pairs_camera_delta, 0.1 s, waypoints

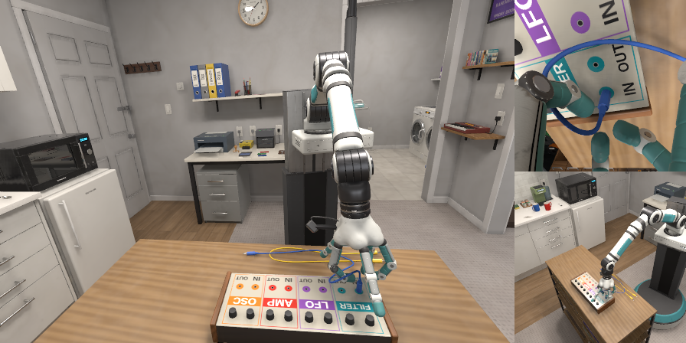R 231 238 538, 14 98 13, 98 -16 15, 26, tips 0 -23 133, 111 -36 131, 12 17 133, -12 17 132, -111 -36 131. Base. Camera 505, -7 -94 -33

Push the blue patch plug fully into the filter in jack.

position x=-17 y=-43 z=-2 rotation rx=+1.5 ry=+9.4 rz=+1.6 grip=-1 thumb thumb_x=+0 thumb_y=+2 thumb_z=+0 index index_x=+1 index_y=-1 index_z=-1 middle middle_x=+0 middle_y=+0 middle_z=+0 ring ring_x=+0 ring_y=+0 ring_z=+0 little little_x=-3 little_y=-1 little_z=-3 | base forward=+0 left=+0 turn_left=+0.0
